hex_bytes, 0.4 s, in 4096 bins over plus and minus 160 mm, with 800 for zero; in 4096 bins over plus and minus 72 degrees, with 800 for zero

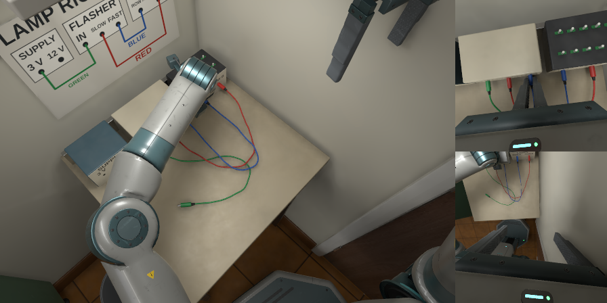R 227 374 362, 0 100 0, 83 0 56, 128. L -122 764 489, -24 95 22, 70 1 71, 10. Base. Camera 813, 1 90 44, 100 -1 0

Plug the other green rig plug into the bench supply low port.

8008008008008008000008088017EB800800800C507FB7FF800
